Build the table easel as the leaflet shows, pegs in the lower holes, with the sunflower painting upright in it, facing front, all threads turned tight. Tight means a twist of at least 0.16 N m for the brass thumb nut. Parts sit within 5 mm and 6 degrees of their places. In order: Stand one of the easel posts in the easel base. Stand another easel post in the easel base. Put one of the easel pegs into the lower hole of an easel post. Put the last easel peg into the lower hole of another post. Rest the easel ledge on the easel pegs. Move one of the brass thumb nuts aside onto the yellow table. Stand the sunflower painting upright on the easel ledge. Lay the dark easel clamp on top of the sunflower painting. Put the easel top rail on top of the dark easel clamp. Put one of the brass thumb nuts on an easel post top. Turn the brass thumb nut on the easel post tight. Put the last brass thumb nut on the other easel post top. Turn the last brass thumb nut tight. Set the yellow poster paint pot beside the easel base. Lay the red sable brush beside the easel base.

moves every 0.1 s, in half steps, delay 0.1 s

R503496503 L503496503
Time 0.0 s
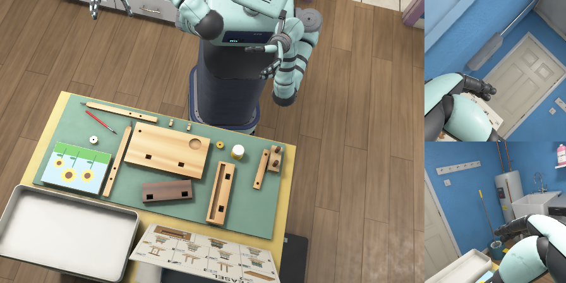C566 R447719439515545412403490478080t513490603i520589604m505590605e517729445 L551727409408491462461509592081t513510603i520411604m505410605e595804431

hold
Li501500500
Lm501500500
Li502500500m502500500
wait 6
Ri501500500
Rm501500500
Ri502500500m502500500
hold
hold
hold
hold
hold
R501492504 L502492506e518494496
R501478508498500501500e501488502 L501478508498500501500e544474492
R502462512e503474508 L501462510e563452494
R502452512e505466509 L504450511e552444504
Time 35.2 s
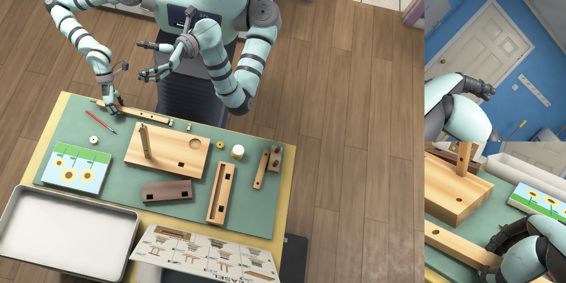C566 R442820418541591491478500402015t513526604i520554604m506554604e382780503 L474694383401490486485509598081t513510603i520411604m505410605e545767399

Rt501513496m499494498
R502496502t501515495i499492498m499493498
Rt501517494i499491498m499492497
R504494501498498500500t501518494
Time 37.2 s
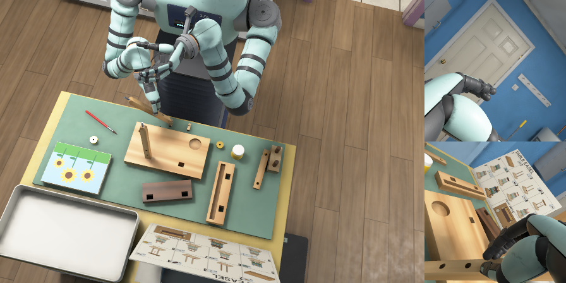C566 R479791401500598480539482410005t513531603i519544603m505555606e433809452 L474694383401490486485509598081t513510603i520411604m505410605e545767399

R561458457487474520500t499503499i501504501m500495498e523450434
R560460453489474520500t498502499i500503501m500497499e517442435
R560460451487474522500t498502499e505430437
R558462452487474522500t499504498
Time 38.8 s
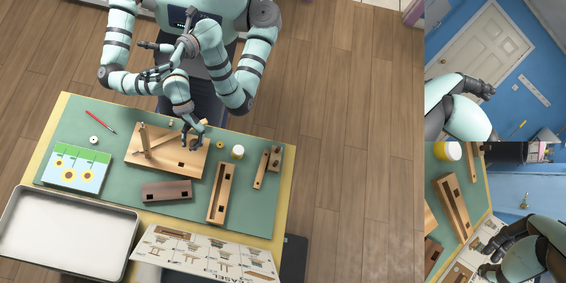C566 R505778362472572436595510470011t513528605i520551605m505551605e439776425 L474694383401490486485509598081t513510603i520411604m505410605e544767399

R500518482492484515500
R501522492497492506500
R500514498498496502500
hold
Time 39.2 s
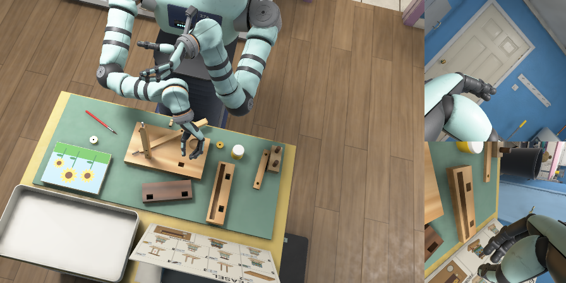C566 R505783357473566430596518480011t513528605i520551605m505551605e438777426 L474694383401490486485509598081t513510603i520411604m505410605e544766399

R500498502
hold
R501498504502502498500t500498500i500502500m500502500 L502500502
R496504513509508491500t500492500i500507500m500508500 L516512498499500496500
R491510521518516483500t500487500i500513500m500513500 L533526493501500490500
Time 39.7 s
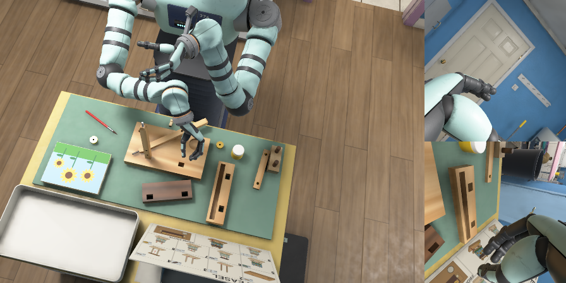C566 R504784358473569432596516478015t513526605i520553605m505553605e438778426 L476696383401492486485510598081t513510603i520411604m505410605e546768399

R487514524522520481500 L551542489500502484500
R487514524523520479500 L567556485501502480500
R487514524523520479500m500503500 L574560482501502480500
R487514526523520479500 L574562482501502478500
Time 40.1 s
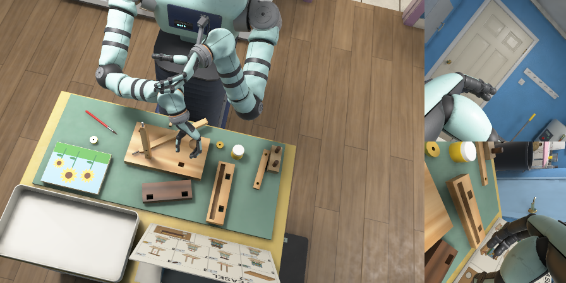C566 R502787363476581447594506467036t513515605i520564605m505564605e436782428 L487706380401503487487511599081t513510603i520411604m505410605e560775399

R485516526523520479500t500499500 L572564482501502476500
R485516524523520479500 L572564482501502476500
R485516524523522479500 L572562482501502478500
R485516524523522479500 L572562482501502478500
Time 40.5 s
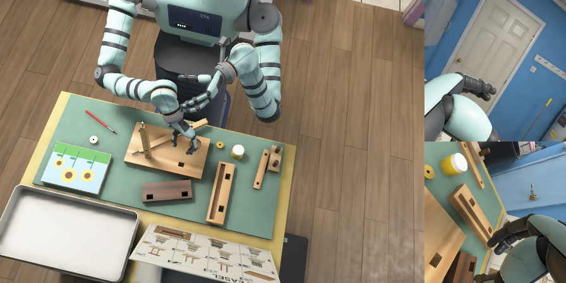C566 R499792369484592466588498453037t513514605i520565605m505565605e434786431 L503721375403520488491513599081t513510603i520411604m505410605e579783403

R485516526523520479500e492524517 L572564482501502478500
R483516525523520479500e491526519 L572564482501502478500
R483516525523520479500 L572564482501502476500
R483516525523520479500 L570562482501502476500
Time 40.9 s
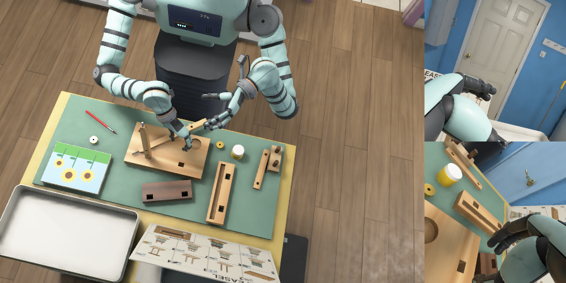C566 R497796374496599484579493439038t512514605i520565605m505565605e431792436 L520737370407536490495514599081t513510603i520411604m505410605e595790413

R483518526524520481500 L570564482501502478500
R483518526523520479500 L572564482501502478500e541524547
R483518525523520479500 L570564482501502478500e532520544
R483518525523520479500 L570564480501502476500e530516540
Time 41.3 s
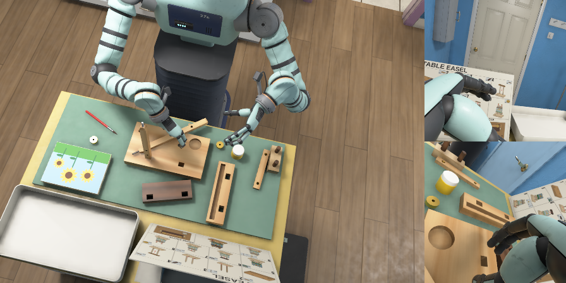C566 R494801380511599501567493426038t512514605i520565605m505565605e427797441 L536752365414551492499514599081t513510603i520411604m505410605e606795423

R483518526523520479500 L570564480501502476500e527514537
R481518527523520479500 L570564482501500478500e523512535
R481518525523520479500 L570564482501500478500e519512534
R483516523522518481500 L570562482501502476500e516510528
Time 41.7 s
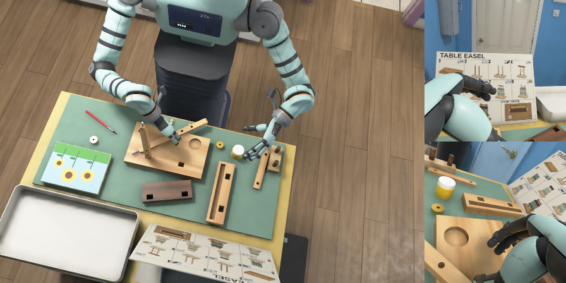C566 R491805386529595515554497416038t512514605i520565605m505565605e424802449 L553768360424565493502514599081t513510603i520411604m505410605e611798432

R490510516513512488500 L568562483501502478500
L564558483501500478500
L553546487500500482500
L537534491500500488500
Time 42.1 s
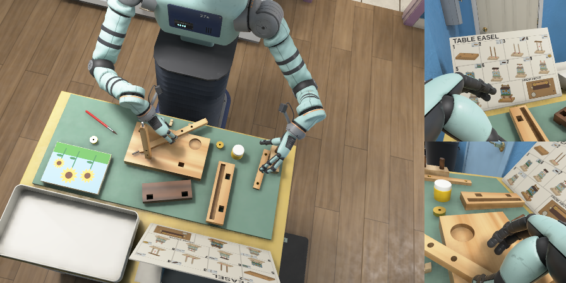C566 R490807388537591520547500412038t512514605i520565605m505565605e423804451 L568782356435576494506513599081t513510603i520411604m505410605e614799437

L518516496
L504502501499500496500
hold
hold
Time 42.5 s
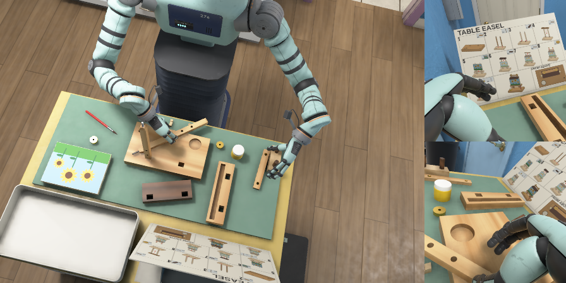C566 R490807388537591520547500412038t512514605i520565605m505565605e423804451 L572786355439579494507513599081t513510603i520411604m505410605e615799437

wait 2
L496494503
R497498505 L497492505
L497494505
hold
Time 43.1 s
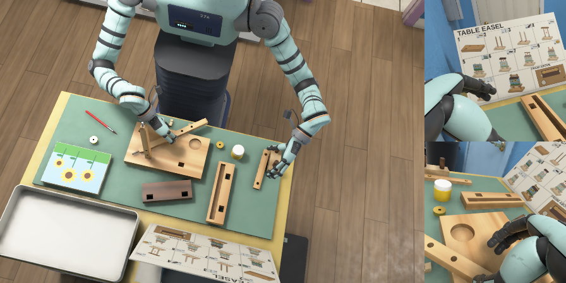C566 R489807389537591520548500412038t512514605i520565605m505565605e423804451 L571785355439579494507513599081t513510603i520411604m505410605e615799437

L498496502
hold
R498502502
R501514504
R503524506
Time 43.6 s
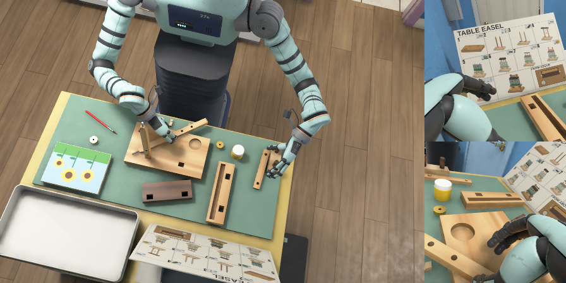C566 R489809389537591520547500412038t512514605i520565605m505565605e423805452 L571785355439579494507513599081t513510603i520411604m505410605e615799437

R505528505
R505526505t500504500i500496500m500496500
R503524506t500510500i500491500m500491500e514514512
R503518504t500512500i500488500m500488500e514512510
